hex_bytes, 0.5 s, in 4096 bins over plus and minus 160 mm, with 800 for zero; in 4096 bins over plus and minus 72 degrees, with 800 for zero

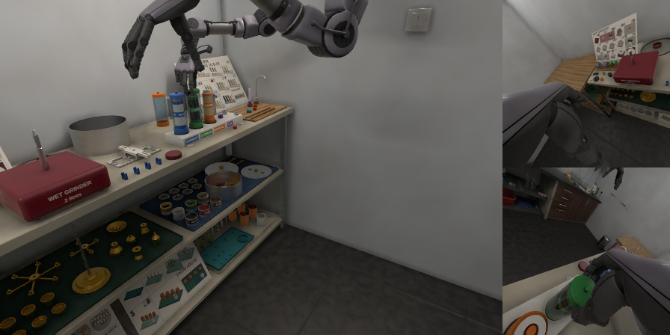R -247 238 1260, -1 100 0, -9 0 -100, 54, tips 15 13 124, 24 81 125, 5 82 125, -11 40 65, -27 38 59. L -155 68 587, 0 100 0, 94 0 34, 96, tips 15 12 123, 26 -105 124, 5 -106 125, -16 -106 122, -40 -102 103. Base. Camera 1252, -1 42 91, 100 3 0

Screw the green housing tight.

80080180C80A803BFE9D98048507EF7F47BF7F98007BE7F77FF8017CD7FF8007DE800800800800800800000800800800800800800800800800800800800800800800800800800
